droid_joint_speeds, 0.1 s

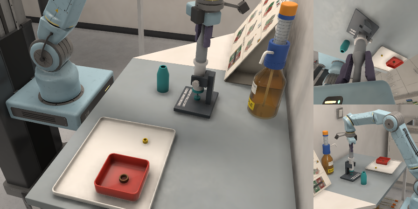R joints -4 25 -16 79 -21 92 100, 585 -59 212, 0 -1 -100, 66 -75 1, 29. Torso joints 377. Camera 664 -800 544, -22 78 -59, 96 28 0

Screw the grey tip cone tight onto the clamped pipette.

[0.00, 0.00, 0.00, 0.00, 0.00, 0.01, -0.02, 0.19, 0.000]
